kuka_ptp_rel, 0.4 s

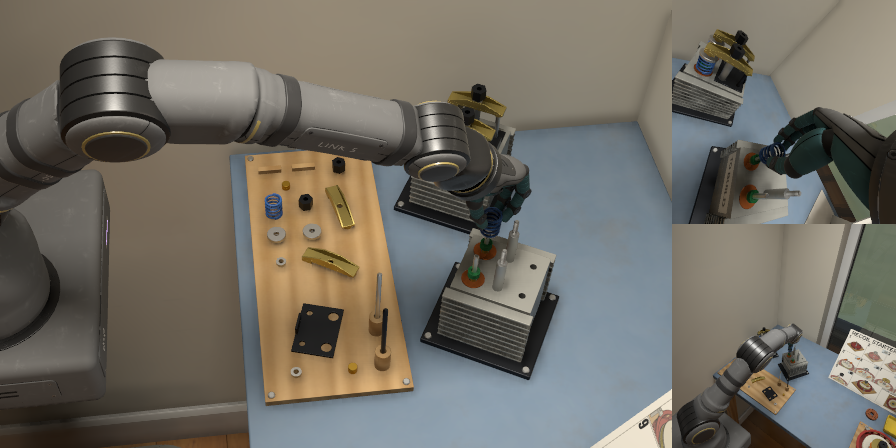R joints 22 42 28 81 -1 26 -33, 629 31 157, 2 -2 -100, 89 45 1, 17, tips 13 24 104, 20 54 105, 6 52 106. Torso joints 579. Base. Camera 355 -720 1071, 8 64 -77, 99 -12 0

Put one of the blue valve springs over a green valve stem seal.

PTP_REL {A1 -0.25, A2 2.58, A3 -0.37, A4 0.98, A5 -0.39, A6 -3.34, A7 -0.69}
GRIP(1.8)
SET_middle({middle_x -0.5, middle_y -1.5, middle_z -1.5})
